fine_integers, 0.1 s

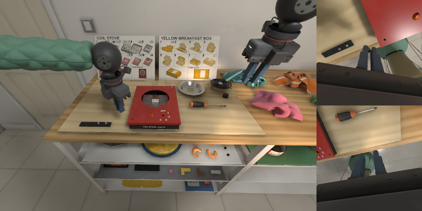R 528 -302 264, 14 0 -99, 0 -100 0, 21. L 524 163 126, 0 0 -100, -61 -79 0, 8. Base. Camera 144 0 476, 75 1 -66, 2 -100 0
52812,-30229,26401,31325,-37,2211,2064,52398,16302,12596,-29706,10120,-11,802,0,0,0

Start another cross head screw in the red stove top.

52820,-30234,26412,31326,-36,2217,2064,52309,11708,12669,-31232,3731,-25,678,5,-2,-4
